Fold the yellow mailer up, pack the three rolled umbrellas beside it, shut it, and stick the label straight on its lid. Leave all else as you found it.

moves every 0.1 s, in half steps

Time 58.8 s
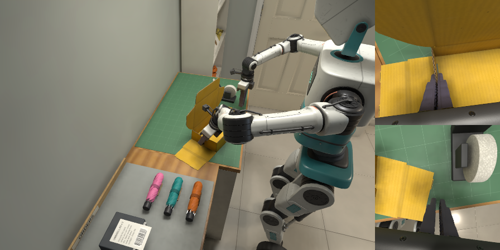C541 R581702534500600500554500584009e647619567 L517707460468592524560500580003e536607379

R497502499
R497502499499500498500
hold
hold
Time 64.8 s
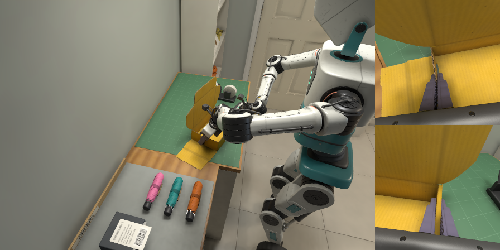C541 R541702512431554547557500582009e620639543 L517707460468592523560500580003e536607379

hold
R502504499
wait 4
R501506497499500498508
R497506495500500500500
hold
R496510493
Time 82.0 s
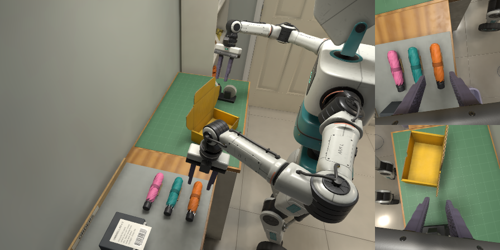C541 R545655528485595473416502555040e628604561 L511673375486599503596514474058e574602320

L496528502
L495556503
L493570504500498500500
L493572504
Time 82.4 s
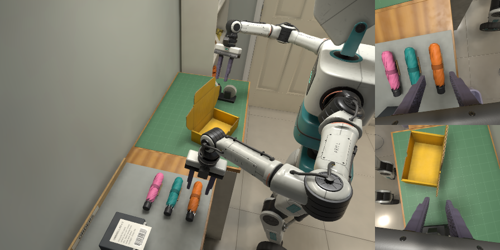C541 R545655528485595473416502555040e628604561 L510684375487599503596514475058e572602321

L490572503
L493570504
L493560504
L494546501
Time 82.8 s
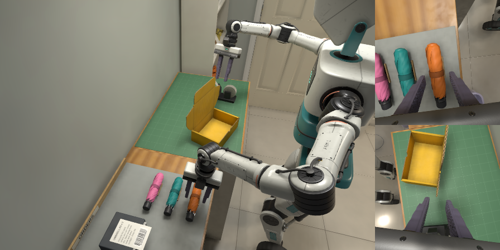C541 R545655528485595473416502555040e628604561 L508699376487599503596514475058e567603325

L496526500
hold
hold
hold
hold
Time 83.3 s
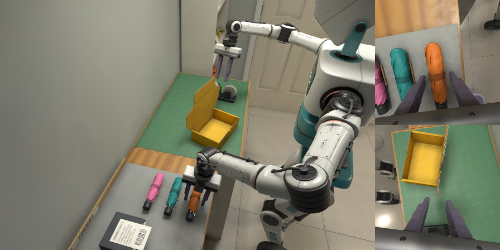C541 R545655528485595473416502555040e628604561 L508702376486599503596514475058e565603326

hold
L502498499
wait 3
L500500500500500500493
hold
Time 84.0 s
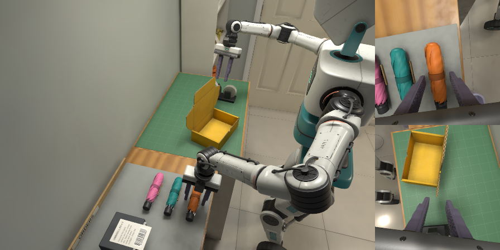C541 R545655528485595473416502555040e628604561 L508702376486599503596514475058e566603326

hold
L500500500500500500493
L500500500500500500493
L500500500500500500493
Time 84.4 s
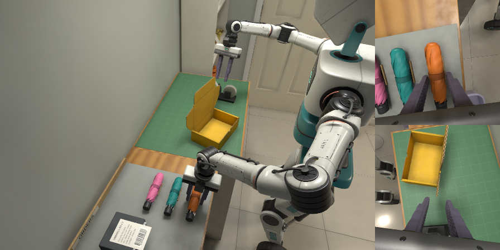C541 R545655528485595473416502555040e628604561 L508702376486599503596514475044e566603326

L500500500500500500493
L500500500500500500493
L500500500500500500493
hold
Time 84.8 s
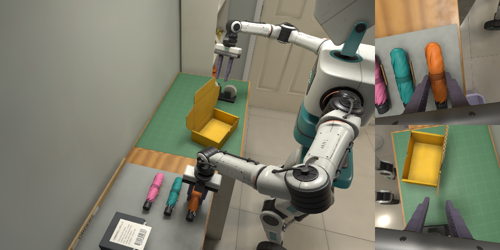C541 R545655528485595473416502555040e628604561 L508702376486599503596514475037e566603326

L504480500
L512444501
L514412511
L517394530501504502500
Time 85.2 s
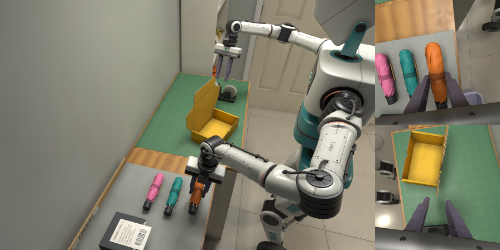C541 R545655528485595473416502555040e628604561 L511688377486599504596515475037e570603323

L512412561503508505500
Re498500501 L505452600504512509500e461480529
L498482626505516511500e437474549
Re501492502 L494496632506516513500e429474564
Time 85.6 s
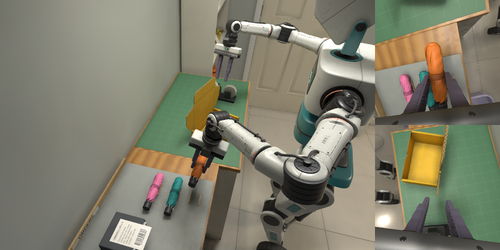C541 R545655528485595473416502555040e628604561 L511678400479598508591522466037e563599328

L496502631506516513500
L496500631506516513500
L496502631508518512500
L496502631509518513500e447490587
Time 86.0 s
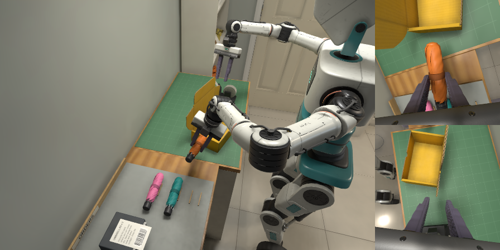C541 R545655528485595474416502555040e628603561 L511679430472595516584532456037e548596346

L501500631507516514500e451492596
L509502630505514511500e458498604
L525504626505510506500e467500604
L545504618504506504500
